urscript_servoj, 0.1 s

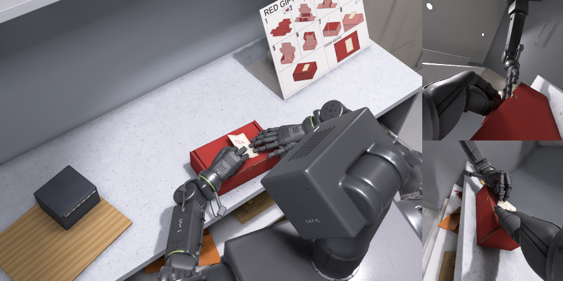R joints 37 37 -44 60 105 -60 -84, 550 -219 886, 7 23 -97, 28 93 24, 26, tips 46 87 62, 22 122 81, 4 130 83, -15 122 81, -33 103 71. L joints 22 -1 -29 56 -53 45 42, 551 -105 941, 56 -70 -45, 1 54 -84, 0, tips 13 -33 103, 20 -41 105, 5 -42 105, -9 -36 47, -19 -35 42. Torso joints 855. Base. Camera -155 261 2021, 57 -22 -79, -35 -94 1
servoj([0.6485, 0.6498, -0.7749, 1.0419, 1.8250, -1.0479, -1.4643]) # right
rq_move(172) # right
set_thumb([0.046, 0.087, 0.062]) # right
set_index([0.022, 0.122, 0.081]) # right
set_middle([0.004, 0.130, 0.083]) # right
set_ring([-0.015, 0.122, 0.081]) # right
set_little([-0.033, 0.103, 0.071]) # right
servoj([0.3895, -0.0229, -0.4980, 0.9716, -0.9167, 0.7832, 0.7307]) # left
rq_move(255) # left
set_thumb([0.013, -0.033, 0.103]) # left
set_index([0.020, -0.041, 0.105]) # left
set_middle([0.005, -0.042, 0.105]) # left
set_ring([-0.009, -0.036, 0.047]) # left
set_little([-0.019, -0.035, 0.042]) # left
set_torso([0.855])
set_base([0.000, 0.000, 0.0000])

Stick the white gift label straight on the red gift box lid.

servoj([0.6767, 0.6278, -0.7829, 0.9905, 1.8238, -1.0891, -1.5019]) # right
rq_move(177) # right
set_index([0.022, 0.120, 0.081]) # right
set_middle([0.003, 0.129, 0.083]) # right
set_ring([-0.015, 0.121, 0.082]) # right
set_little([-0.033, 0.103, 0.072]) # right
servoj([0.3597, -0.0239, -0.4922, 1.0143, -0.9216, 0.7403, 0.7259]) # left
set_thumb([0.014, -0.042, 0.100]) # left
set_index([0.019, -0.036, 0.104]) # left
set_middle([0.005, -0.038, 0.102]) # left
set_ring([-0.009, -0.035, 0.047]) # left
set_little([-0.018, -0.035, 0.042]) # left
set_base([0.000, 0.000, 0.0001])
